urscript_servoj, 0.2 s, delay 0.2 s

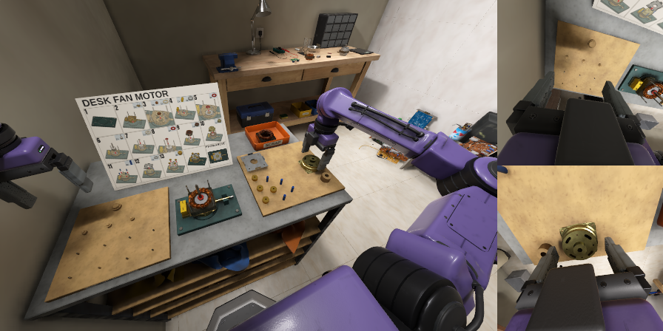R joints 140 81 49 105 -40 -120 -24, 447 -431 52, -1 0 -100, 100 -5 -1, 91. L joints 170 13 6 97 12 -89 34, 478 269 178, 0 0 -100, 0 -100 0, 94. Torso joints 610. Base. Head -23 46. Camera 124 -32 477, 64 -27 -72, -39 -92 0
servoj([2.4437, 1.4075, 0.8625, 1.8290, -0.6915, -2.0905, -0.4221]) # right
rq_move(9) # right
servoj([2.9593, 0.2228, 0.1091, 1.6895, 0.2067, -1.5457, 0.5908]) # left
rq_move(0) # left
set_torso([0.610])
set_base([0.000, 0.000, 0.0000])
set_head([-0.4010, 0.8014])

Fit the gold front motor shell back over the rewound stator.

servoj([2.4080, 1.4299, 0.8454, 1.8537, -0.7714, -2.0134, -0.4624]) # right
